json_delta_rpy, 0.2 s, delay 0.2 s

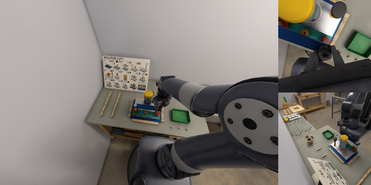R 330 79 170, 0 0 -100, 64 -77 0, 35. Base. Head 9 52. Camera 15 166 707, 61 9 -79, 15 -99 0

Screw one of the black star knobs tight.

{"arm": {"position": {"x": 0.3, "y": -0.2, "z": -0.1}, "rotation": {"roll": 0.0, "pitch": 0.0, "yaw": -24.7}, "grip": 0.00}}
